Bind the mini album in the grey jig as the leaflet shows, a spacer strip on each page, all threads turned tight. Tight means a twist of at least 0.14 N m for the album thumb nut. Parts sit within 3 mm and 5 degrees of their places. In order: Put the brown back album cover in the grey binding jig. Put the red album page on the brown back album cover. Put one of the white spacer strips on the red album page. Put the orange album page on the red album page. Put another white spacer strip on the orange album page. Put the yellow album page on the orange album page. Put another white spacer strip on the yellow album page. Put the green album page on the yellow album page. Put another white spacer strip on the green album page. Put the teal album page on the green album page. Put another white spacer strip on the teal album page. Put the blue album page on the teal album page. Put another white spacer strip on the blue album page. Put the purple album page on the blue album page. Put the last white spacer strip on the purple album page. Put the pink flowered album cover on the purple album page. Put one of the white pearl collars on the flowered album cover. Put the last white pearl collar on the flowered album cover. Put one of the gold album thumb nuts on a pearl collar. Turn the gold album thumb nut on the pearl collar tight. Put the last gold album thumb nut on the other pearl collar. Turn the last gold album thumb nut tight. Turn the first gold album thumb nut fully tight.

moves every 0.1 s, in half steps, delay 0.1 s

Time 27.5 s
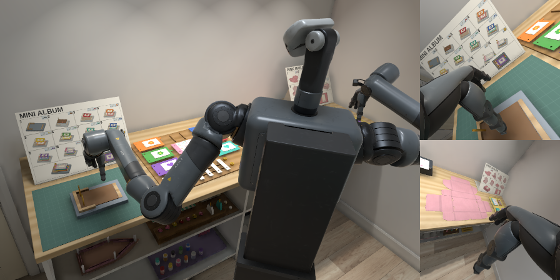C532 R662631525500600499521501598096t517487622i529606623m506607625r482607621e694612424 L402690480500600500553500415073t517513622i529394624m506452592r487460566e475650394

Lm500503492
Lm500501495
L503500502t500497501i500503501m500500496
L514502511500498500500t500492502i499508502
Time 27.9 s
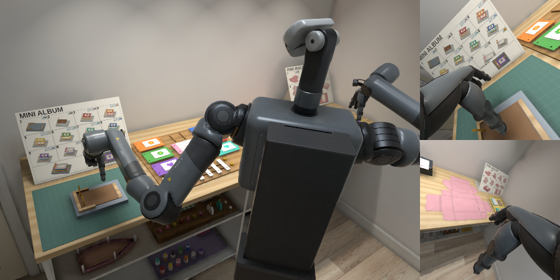C532 R662631525500600499521501598096t517487622i529606623m506607625r482607621e694612424 L402690480500600500553500415071t517513622i529394624m506457577r487460566e475650394

L527504521500496500500t500489501i499511501
L544504535t500490501i499512500
L561506545500496500500t500490498i499510496
L574510555t500489492i499510491e526534523
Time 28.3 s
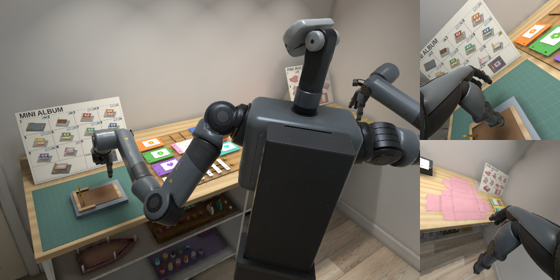C532 R661631525500600499521501598096t517487622i529606623m506607625r482607621e694612424 L409691486500600501554500416052t517501624i528408625m506456575r487460566e477652395

L581512562500496500500t500491496i500503500
L585512567500496500500t500494500i500505499m500500498r500500498
L586510566498496499500t500500498i500502496m500500499r500500501
L586510566498496499500t500501499i500500499r500500501
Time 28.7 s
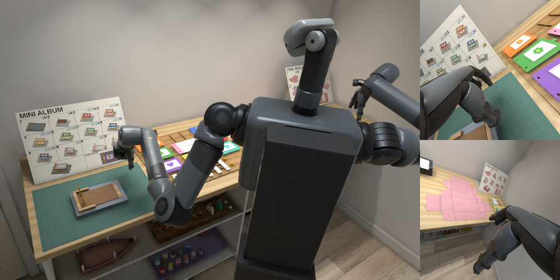C532 R662631525500600499521501598096t517487622i529606623m506607625r482607621e694612424 L427693500500600501557501418038t517490620i527417621m506456574r487460565e482660401

L587512568500496500500t500497498i500501501m500500499r500500499
L587512568t500500497i500499499m500500501r500500501
L586510566500498500500t500499500i500503498r500500499
L585512567500496500500t500497501i500505498m500500498r500500498
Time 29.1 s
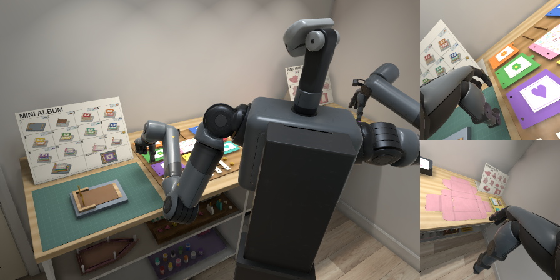C532 R662631525500600499521501598096t517487622i529606623m506607625r482607621e694612424 L446695515500600500559500419036t517489617i527418619m506456574r487460566e487667410

L583512571500496500500t500501498i500499497m500500501r500500501
L581512574498496499500t500500499i500499500m500500501r500500501
L577512576499496497500t500498499i500501500m500500499r500500499
L575512580t500501498i500499499m500500501r500500501
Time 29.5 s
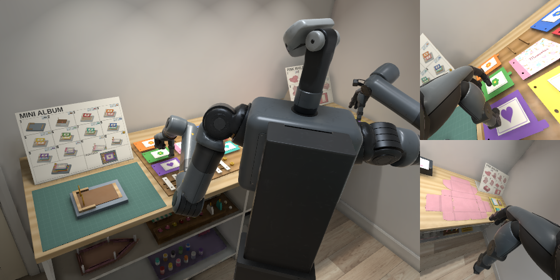C532 R662631525500600499521501598096t517487622i529606623m506607625r482607621e694612424 L465697531500600500561500421036t517489616i527418617m506456575r487460566e492672423

L575512580500498500500t500502498m500500501r500500501
L575510580500496500500i500497499e519506575
L574510582500496500500e512500576
L572510580500496500500e512496576
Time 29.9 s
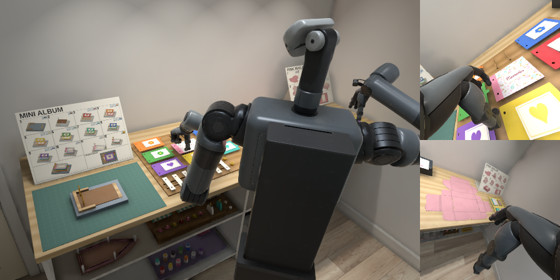C532 R662631525500600499521501598096t517487622i529606623m506607625r482607621e694612424 L481699549500600500563500423037t517490615i527417616m506456575r487460567e497675440

L575512580501496498500e515492578
L575512580501496498500e524488579
L574510582
L577510581501498498500
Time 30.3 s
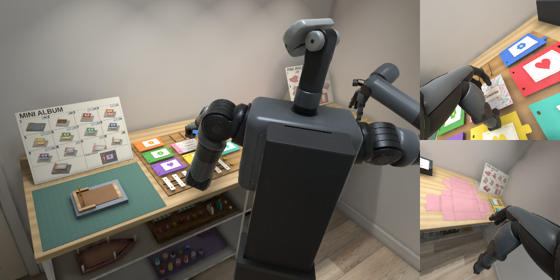C532 R661631525500600499521501598096t517487622i529606623m506607625r482607621e694612424 L497701567500600499565500424038t517491615i527417616m506456575r487460567e500673458

L573510579501496498500
L565508569e528470569
L556506558502498501500e514468561
L539506543502496501500e512474545
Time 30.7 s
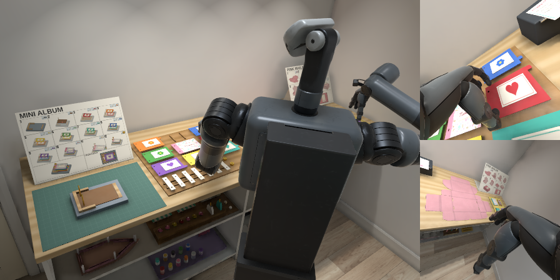C532 R662631526500600499521501598096t517487622i529606623m506607625r482607621e694612424 L512703583500600500567500426038t517491615i527417616m506456575r487460567e508668475

L529504530501496498500
L515502514
L505500503
hold
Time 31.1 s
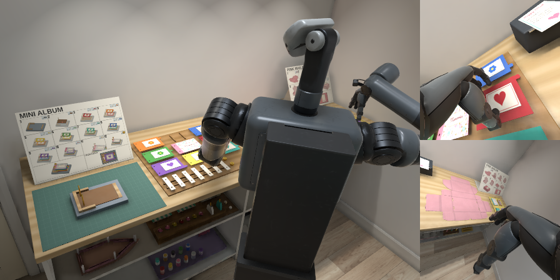C532 R662631526500600499521501598096t517487622i529606623m506607625r482607621e694612424 L517704589500600500569500427038t517491615i527417616m506456575r487460567e511663482

hold
hold
hold
L504506498500502500500
L508512495500506500500
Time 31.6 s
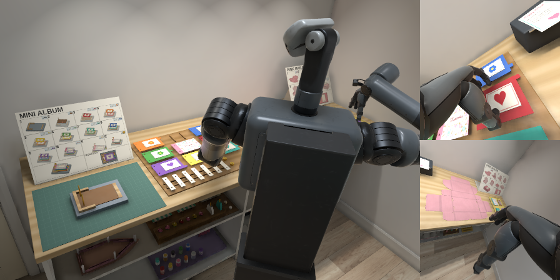C532 R662631526500600499521501598096t517487622i529606623m506607625r482607621e694612424 L517704589500600500569500427038t517491615i527417616m506456575r487460567e511663482

L508520495
L505526496500504500500
L501522498
L501516498
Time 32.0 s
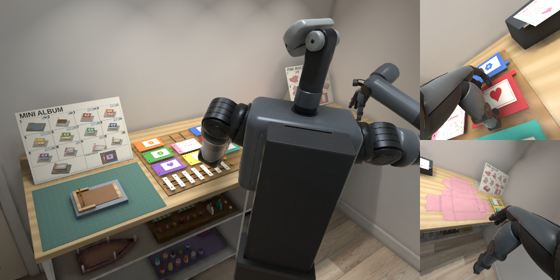C532 R662631525500600499521501598096t517487622i529606623m506607625r482607621e694612424 L519707588500600500566500425038t517491615i527417616m506456575r487460567e511664481

Lt500495494i500505494
hold
Lt500495495i500506495
Lt500495498i500501500
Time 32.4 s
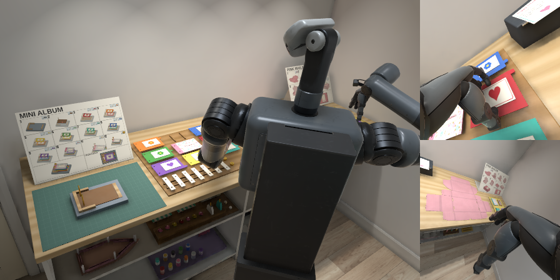C532 R662631525500600499521501598096t517487622i529606623m506607625r482607621e694612424 L519709588500600501566500425032t517487610i527421610m506456575r487460567e511664481

Lt500499500i500502500m500500499
Lt500497501i499505500m500500497r500500498
Lr500500497
Lt501496500i500505499m500500497
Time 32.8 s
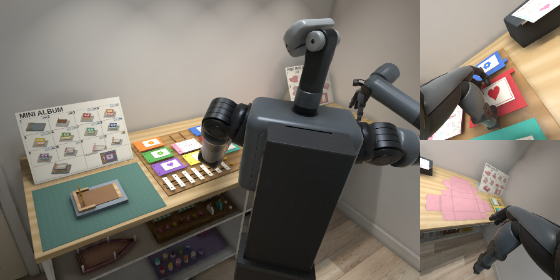C532 R662631525500600499521501598096t517487622i529606623m506607625r482607621e694612424 L519709588500600501566500425031t517486609i527421610m506456574r487460566e511664481

Lm500500497r500500497
Lm500500497r500500497
Lm500500497
L497498498
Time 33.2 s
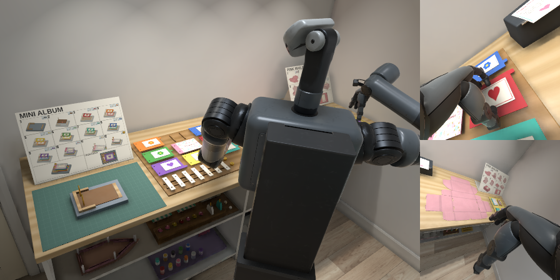C532 R662631525500600499521501598096t517487622i529606623m506607625r482607621e694612424 L519709588500600500566500425030t517486609i527422610m506456570r487460562e511664481

L496486495r500499499
L487470487
L474456477
L461448461t500494499i499505499m500500498r500499498
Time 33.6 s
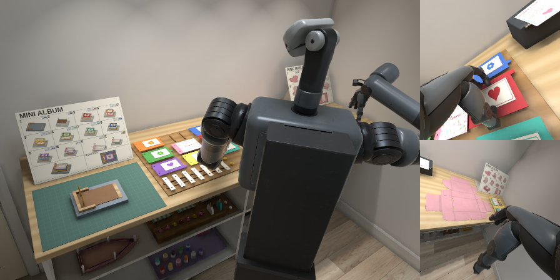C532 R662631526500600499521501598096t517487622i529606623m506607625r482607621e694612424 L517705586500600500566500425030t517486609i527422610m506456568r487459561e510665480

L448442447
L435448434t501493499i500506499m500500497r500499497
L428464427e452520437
L426482423499500502500
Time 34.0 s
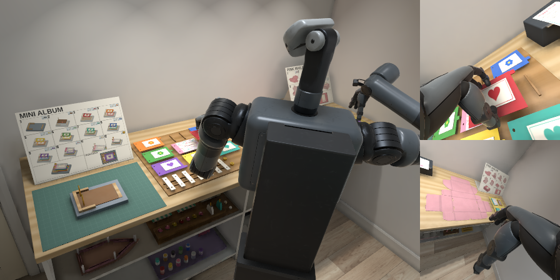C532 R662631525500600499521501598096t517487622i529606623m506607625r482607621e694612424 L505694573501600500566500425030t517486609i527422610m506456566r487458558e504669470

L424492422i500507498m500499498r500500499
L423496419
L424498422500502500500
L426498423
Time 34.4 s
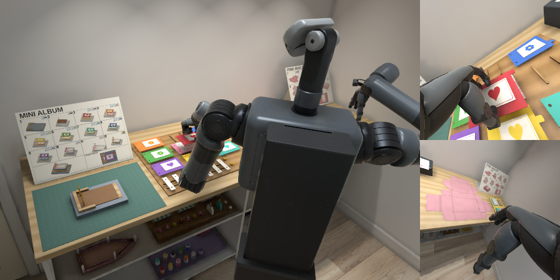C532 R662631526500600499521501598096t517487622i529606623m506607625r482607621e694612424 L489692556500600500566500425031t517486609i527422610m506455563r486458557e495673454

L424498422499500502500e465496419
L424500422
L425500420
L427498421
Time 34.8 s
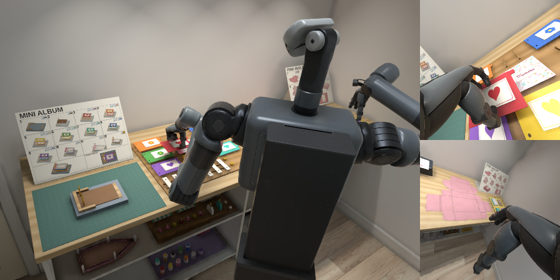C532 R661631525500600499521501598096t517487622i529606623m506607625r482607621e694612424 L472692539500600500566500424031t517486610i527422610m506455563r486458557e488672435

L426498423
L424498425
L423498424e486472425
L422498425499502502500e486468428
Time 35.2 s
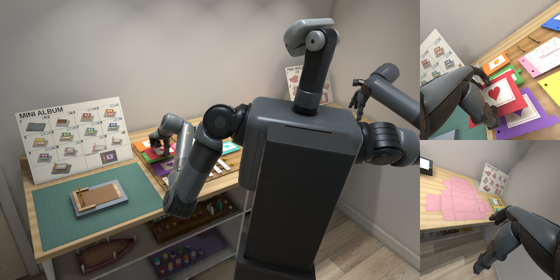C532 R662631525500600499521501598096t517487622i529606623m506607625r482607621e694612424 L453692519501600500566500425031t517486610i527422610m506455563r486458557e485667414

L422498425e492470434
L422498425e495470440
L422498425e495468443
L421498427e497468448
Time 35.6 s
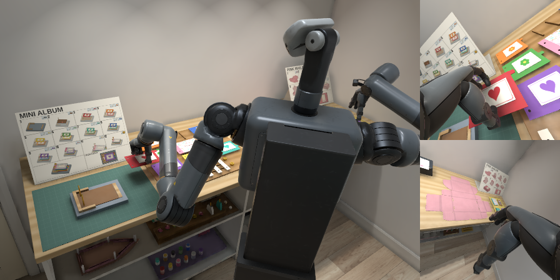C532 R662631525500600499521501598096t517487622i529606623m506607625r482607621e694612424 L438692505500600500565500424031t517486610i527422610m506455563r486458557e483662404

L421498427e496468453
L422498428502500501500e496466457
L422498425
L422498425
